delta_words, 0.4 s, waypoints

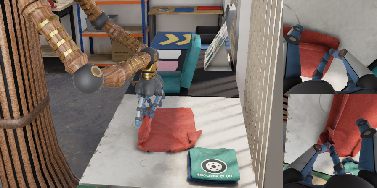R 12 775 1606, 0 100 0, 88 0 -47, 0, tips 0 -9 181, 115 0 177, 1 8 183, -116 0 177. L 33 871 1915, 0 100 0, -84 0 54, 0, tips 0 9 180, 116 0 177, 0 -10 179, -116 0 177. Base. Camera 911, -1 39 92, 100 3 0

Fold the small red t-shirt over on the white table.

R left 41 up 24 away 6 ccw 10t500537472i500500500m499446456r500500500 L left 4 up 3 away 1 tipaway 0t500466475i500500500m500545462r500500500 B500500500
